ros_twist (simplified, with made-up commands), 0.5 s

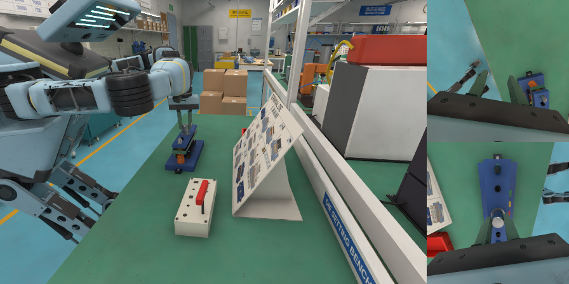R 511 -79 139, 0 1 -100, -100 5 0, 25. L 463 182 166, 0 -1 -100, 71 -71 1, 45. Base. Camera 506 -919 449, 13 90 -42, 99 -14 0

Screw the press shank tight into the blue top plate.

right_twist: {linear: {x: -0.001, y: 0.000, z: 0.010}, angular: {x: 0.00, y: 0.00, z: 0.00}}
right_gripper: {position: 0.040}
left_twist: {linear: {x: 0.000, y: 0.000, z: 0.000}, angular: {x: 0.00, y: 0.00, z: 0.00}}
left_gripper: {position: 0.045}
cmd_vel: {linear: {x: 0.000, y: 0.000}, angular: {z: 0.000}}
